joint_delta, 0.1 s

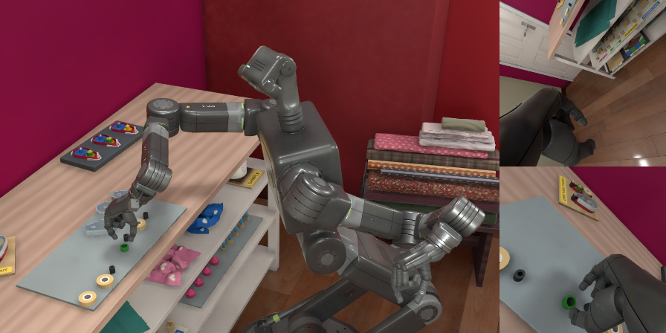R joints 105 4 -93 91 60 -99 107, 522 47 873, 0 0 -100, 92 -38 0, 17, tips 15 24 124, 15 70 125, 7 43 74, -10 40 66, -21 39 60. L joints -51 -6 130 117 118 -110 -85, -121 465 920, 11 39 -91, -97 26 0, 12, tips 15 -27 124, 16 -65 126, 7 -44 74, -10 -40 66, -21 -39 59. Torso joints 182. Base. Camera 401 1533 1941, -13 -85 -51, -99 16 -1

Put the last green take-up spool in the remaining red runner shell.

R493501495501493504503499t500500500i500500499m500500500r500500499l500500500 Lt500500500i500500500m500500499r500500500l501500499 B500500500
